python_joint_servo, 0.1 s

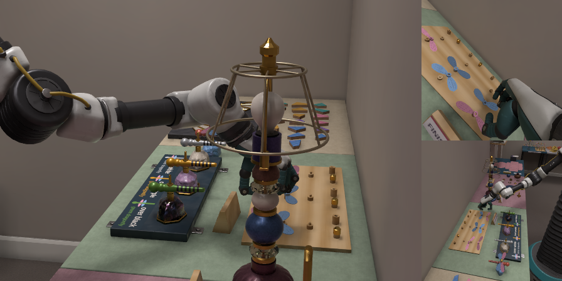R joints 13 35 70 9 -57 44, 462 -571 71, -1 0 -100, 68 -73 -1, 19, tips 17 23 106, 17 70 107, 6 43 74, -10 40 66, -21 39 59. Torso joints 418. Base. Camera -429 -1169 526, 73 61 -30, 64 -77 0
arm.servo_j([0.221, 0.608, 1.216, 0.162, -0.992, 0.761])
arm.gripper.move(0.019)
arm.move_thumb(0.017, 0.023, 0.106)
arm.move_index(0.017, 0.070, 0.107)
arm.move_middle(0.006, 0.043, 0.074)
arm.move_ring(-0.010, 0.040, 0.066)
arm.move_little(-0.021, 0.039, 0.059)
torso.move(0.418)
base.move(0.000, 0.000, 0.000)

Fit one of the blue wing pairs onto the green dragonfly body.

arm.servo_j([0.251, 0.649, 1.081, 0.294, -0.843, 0.573])
arm.gripper.move(0.020)
arm.move_thumb(0.017, 0.022, 0.106)
arm.move_index(0.016, 0.071, 0.107)
arm.move_middle(0.007, 0.043, 0.074)
arm.move_little(-0.021, 0.040, 0.059)
